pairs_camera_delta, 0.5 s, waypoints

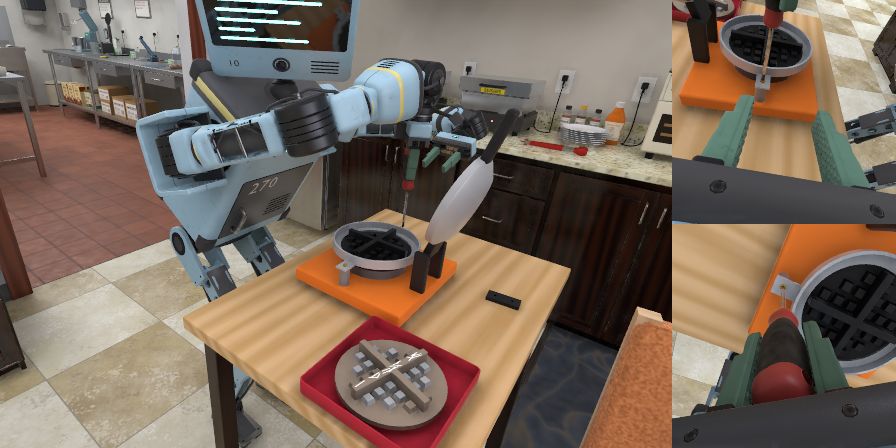R 171 -123 958, -7 90 43, -1 43 -90, 32. L 269 -160 1103, -64 61 -47, -74 -32 60, 49. Base. Camera 520, 5 -90 -42

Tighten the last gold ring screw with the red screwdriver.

R: position x=+1 y=+4 z=+3 rotation rx=-2.8 ry=+58.3 rz=+27.4 grip=-32 | L: position x=+1 y=+0 z=+0 | base forward=+0 left=+0 turn_left=+0.0
